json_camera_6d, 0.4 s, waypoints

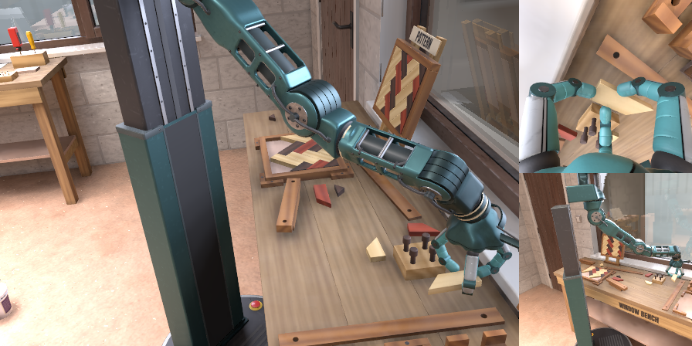R 382 195 873, 10 87 48, -99 15 -7, 36, tips 0 -24 135, 24 14 137, -23 13 137. Base. Camera 1479, -10 -87 -48
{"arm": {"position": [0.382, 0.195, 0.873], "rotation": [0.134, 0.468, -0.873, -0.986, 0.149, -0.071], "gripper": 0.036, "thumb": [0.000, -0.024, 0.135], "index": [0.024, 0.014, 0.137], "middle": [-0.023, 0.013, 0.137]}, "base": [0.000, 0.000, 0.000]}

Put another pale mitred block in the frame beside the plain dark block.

{"arm": {"position": [0.374, 0.126, 0.838], "rotation": [0.150, 0.466, -0.872, -0.984, 0.157, -0.086], "gripper": 0.021, "thumb": [0.000, -0.023, 0.134], "index": [0.018, 0.011, 0.133], "middle": [-0.017, 0.010, 0.134]}, "base": [0.000, 0.000, 0.000]}
